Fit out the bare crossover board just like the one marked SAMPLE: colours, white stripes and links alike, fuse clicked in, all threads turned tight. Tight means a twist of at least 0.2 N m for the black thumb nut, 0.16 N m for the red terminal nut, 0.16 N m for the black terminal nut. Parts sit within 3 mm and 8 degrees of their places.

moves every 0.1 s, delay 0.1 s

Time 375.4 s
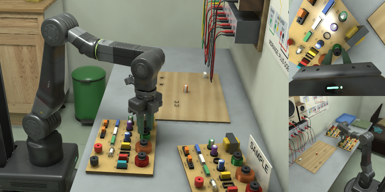C527 R501674523500600500565500576030e426603576

hold
R500500500
hold
R499500500500502500500
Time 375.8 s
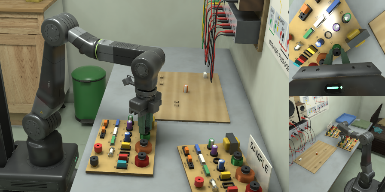C527 R501674523500600500564500577025e426603576

R499500500500512500500
R499500500500526500500
R499500500500542500500
R499500499500553500500
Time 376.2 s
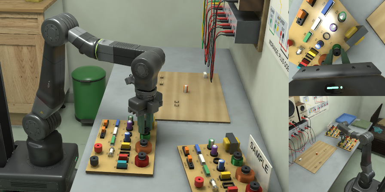C527 R501674523500600501582500557025e426603576

R499500499500559500500
R499500499500560500500
R499500499500560500500
R499500499500560500500
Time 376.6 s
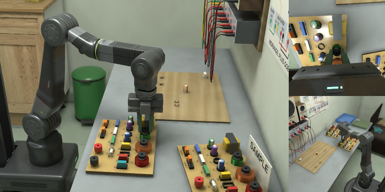C527 R501674523500600501597500476025e426603576

R499500499500561501500
R499500499500561501500
R499500499500560500500
R498500499499560500500
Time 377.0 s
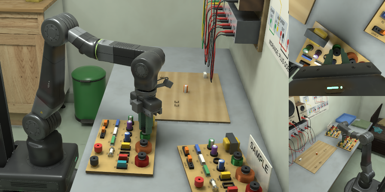C527 R501674523501600500542500409025e426603576

R498500500500560501500
R498500500500560501500
R498500500500561501500
R498500500500561500500
